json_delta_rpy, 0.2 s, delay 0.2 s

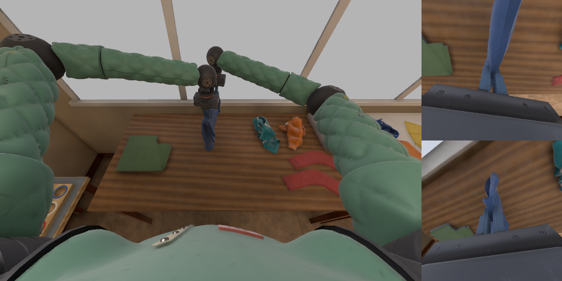R 868 -22 292, 0 0 -100, -22 -97 -1, 7. L 683 20 293, 1 0 -100, -23 -97 0, 7. Base. Head 0 52. Camera 143 0 793, 61 0 -80, 0 -100 0

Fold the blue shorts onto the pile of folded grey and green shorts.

{"right": {"position": {"x": -6.8, "y": 2.3, "z": 7.0}, "rotation": {"roll": 0.0, "pitch": 0.1, "yaw": -6.6}, "grip": 0.04}, "left": {"position": {"x": 1.0, "y": 21.8, "z": 7.3}, "rotation": {"roll": -0.1, "pitch": -0.2, "yaw": -6.2}, "grip": 0.04}}
